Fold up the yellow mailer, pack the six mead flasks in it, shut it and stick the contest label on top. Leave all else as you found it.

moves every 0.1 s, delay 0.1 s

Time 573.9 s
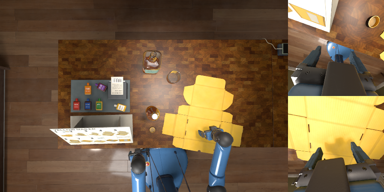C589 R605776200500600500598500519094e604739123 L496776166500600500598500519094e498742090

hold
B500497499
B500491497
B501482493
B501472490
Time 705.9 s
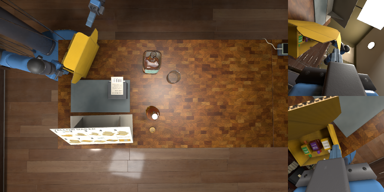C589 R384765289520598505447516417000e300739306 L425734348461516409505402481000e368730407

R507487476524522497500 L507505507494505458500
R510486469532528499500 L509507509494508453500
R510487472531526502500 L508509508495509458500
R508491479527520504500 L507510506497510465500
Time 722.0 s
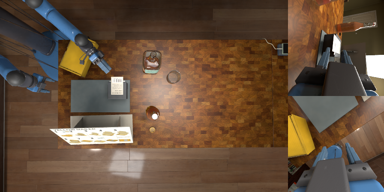C589 R358766268519598491461500408060e283743308 L449766292564528429496408460040e351734385

hold
hold
hold
L501500498
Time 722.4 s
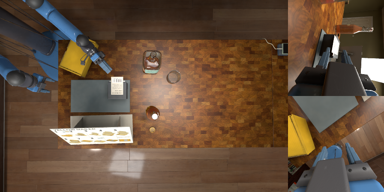C589 R358766269519598491461500408060e283743308 L450767292565527429501406466040e352734384

L507502491
L512504484
L513504484500500499500
R500500499 L511504487
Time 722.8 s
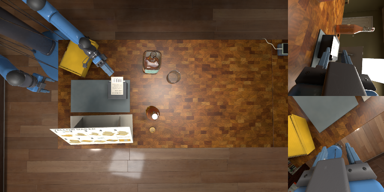C589 R358766269519598491461499408060e283743308 L452767288565526429501406466040e356730380

L509504489
L507503491500501500500
L505502493
L504501497
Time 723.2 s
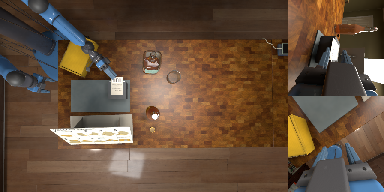C589 R358766268519598491461500408060e283743308 L457769283565527428500406466040e363724374

hold
hold
L500499500500500499460
hold
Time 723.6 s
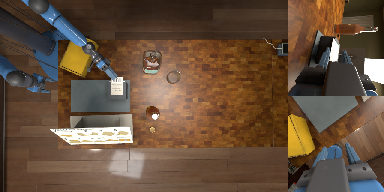C589 R358766268519598491461500408060e283743308 L458769282565526428500406466040e364723373

hold
hold
hold
hold
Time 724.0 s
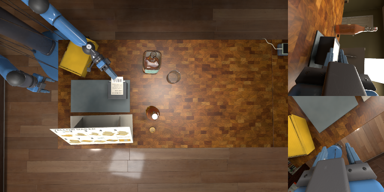C589 R358766268519598491461500408060e283743308 L458769282565526428500406466012e364723372

hold
L500499499500500500500
L500499499
L499494498
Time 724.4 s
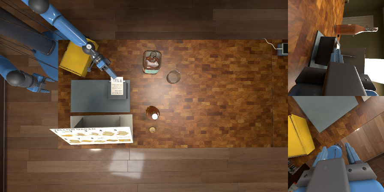C589 R358766268519598491461499408060e283743308 L458770282565526429500406465000e364722372

L499490497
L499487496
L500485496
L499484496
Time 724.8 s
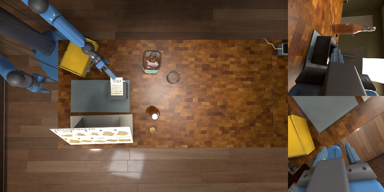C589 R358766268519598491461500408060e283743308 L458765281565526428499406466000e363723373

L499482496
L500481497
L500480499
L500480502
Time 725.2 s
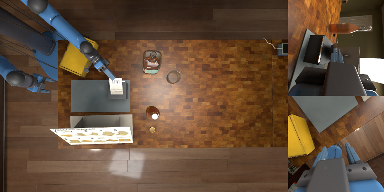C589 R358766268519598491461500408060e283743308 L458758279565526428500406465000e362724373

L500483504
L500486505
L500490503
hold
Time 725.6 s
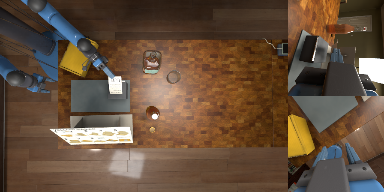C589 R358766268519598491461500408060e283743308 L458750281565526428500406465000e360726375

hold
hold
L484496514501503500500
L468494528501506499500
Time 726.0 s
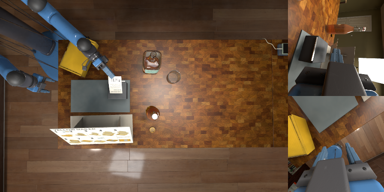C589 R358766268519598491461500408060e283743308 L457749281564526428499406465000e360726376

L462496535501508498500
L463497535501508498500
L463499534500508499500
L463500533500508499500
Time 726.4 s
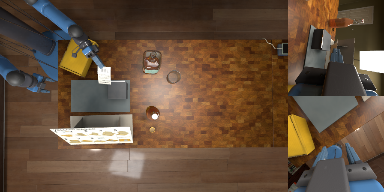C589 R358766269519598491461500408060e283743308 L440748296556527422494407464000e347737390

L463501533500508499500
L463501533500508500500
L462502534500508500500
L461503536500508500500
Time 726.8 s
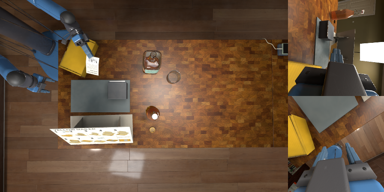C589 R358766268519598492461500408060e283743308 L424748311547527416489407464000e332742403

L462503535499508500500
L465504531499507500500
L469506528499506501500
L473506524499505502500
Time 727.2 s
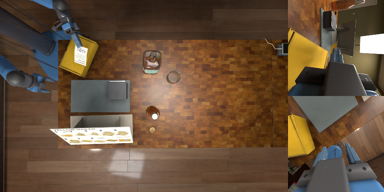C589 R358766268519598491461500408060e283743308 L407750326537527411486407466000e316743413

L479506519499504502500
L485505514499503502500
L491503508
hold
